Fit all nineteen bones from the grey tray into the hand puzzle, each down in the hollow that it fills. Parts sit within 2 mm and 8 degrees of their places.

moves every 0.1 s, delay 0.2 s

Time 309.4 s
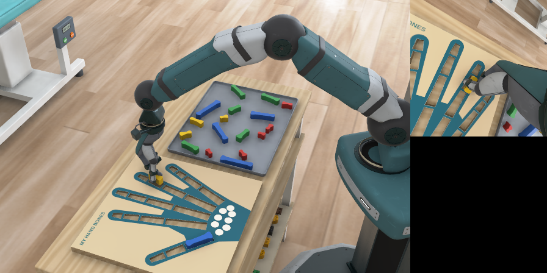C539 R469741502547580462438560550000t547546619i521545620m505541564e541637501

R500504500
R500504500
R500504500
R500504500
R500503500
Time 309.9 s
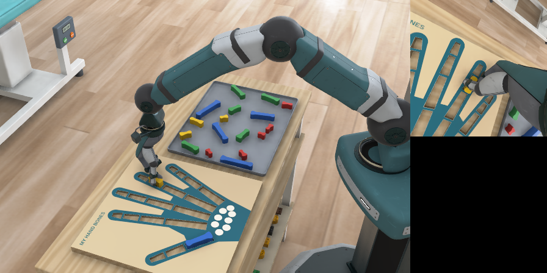C539 R469744501547580462438560550000t547546619i521545620m505541564e540638500

R500501500
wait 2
Rt513493499
Rt514490499i499500500
Rt515489498
Rt507499497
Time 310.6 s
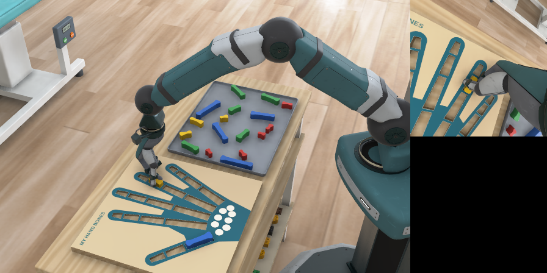C539 R469744502547580462438560550000t549545619i521545620m505541564e540639501

Rt498503499
Rt494505501i501500500
Rt494503502
Rt496501501
hold
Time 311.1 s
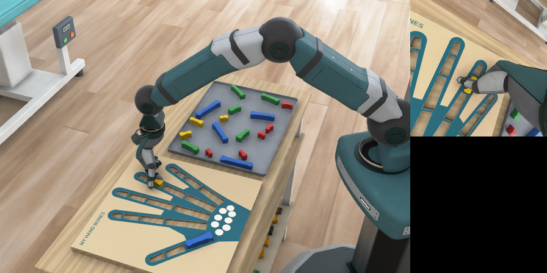C539 R469745501547580462438560550000t559540617i520545620m505541564e540639501

hold
hold
R500494500
R501488502
R503483505500501500500
R506483510500502500500
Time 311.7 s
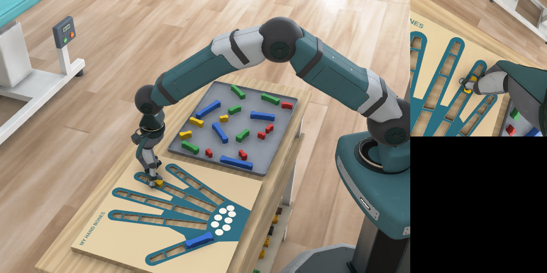C539 R469744501547580462438560550000t555541618i521545620m505541564e540638500

R511488519500503500500
R517496528500504500500
R524500540500505500500
R528500548500506500500
R530499551500507499500
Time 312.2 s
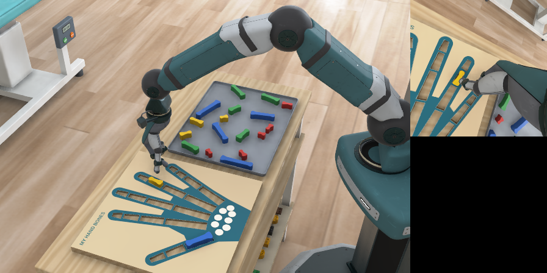C539 R474737510545580460440560553000t555541618i521545620m505541564e545633504

R530500551500507499500
R531500551500507500500
R531500551500507500500
R530500551500507500500
R530500550500507500500
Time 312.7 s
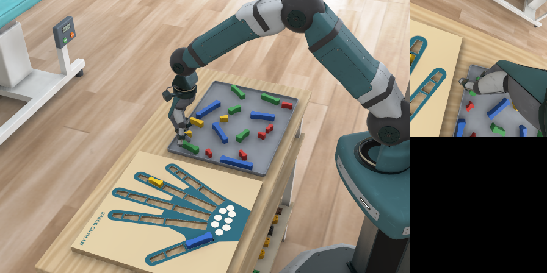C539 R489737537539580454448560561000t555541618i521545620m505541564e554628517

R530500551500507500500
R530500551500507500500
R530500551500507500500
R530499551500507500500
R530500550500507500500
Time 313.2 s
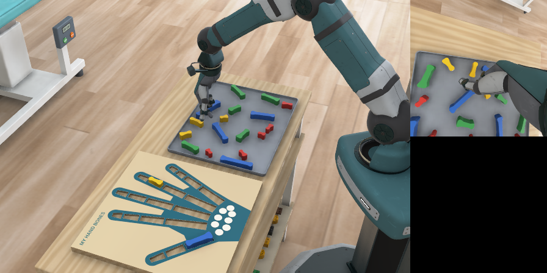C539 R505737565533580449457560567000t555541618i521545620m505541564e561628530

R530501550500507500500
R530503551500506500500
R529506549500506500500
R525508541500506500500
R519507532501505500500
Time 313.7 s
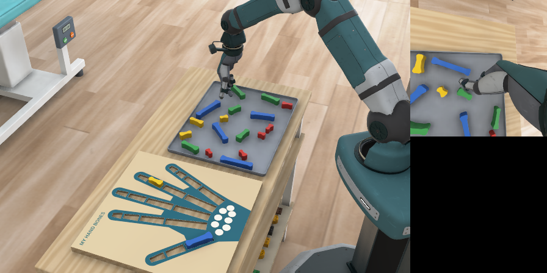C539 R521737594526580445466561572000t555541618i521545620m505541564e568634544

R513506522501503500500
R507505513
R503503506500501500500
hold
hold
